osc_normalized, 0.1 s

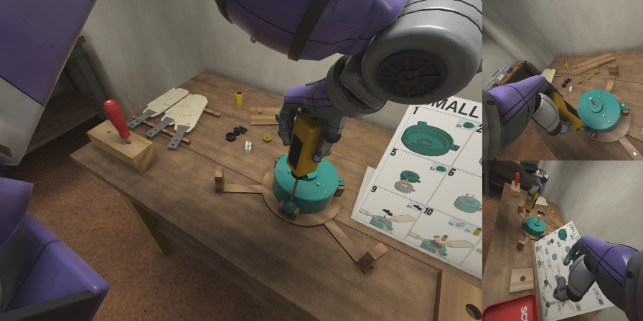R 463 -332 322, 0 0 -100, 61 79 0, 16, tips 17 25 106, 17 69 108, 6 44 74, -10 40 66. L 457 100 231, 0 -1 -100, -57 -82 1, 36, tips 15 -19 125, 20 -71 126, 4 -71 126, -12 -67 122. Base. Head 32 47. Camera 161 43 491, 58 36 -73, 53 -85 0

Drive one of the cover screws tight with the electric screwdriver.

[0.000, 0.000, 0.000, 0.000, 0.000, 0.000, 0.67, 0.000, 0.000, 0.000, 0.000, 0.000, 0.000, 0.000, 0.000, 0.000, 0.000, 0.000, 0.000, 0.000, 0.000, 0.000, 0.000, 0.000, 0.000, 0.56, 0.000, 0.000, 0.000, 0.000, 0.000, 0.000, 0.000, 0.000, 0.000, 0.000, 0.000, 0.000, 0.000, 0.000, 0.000, 0.000, 0.000]
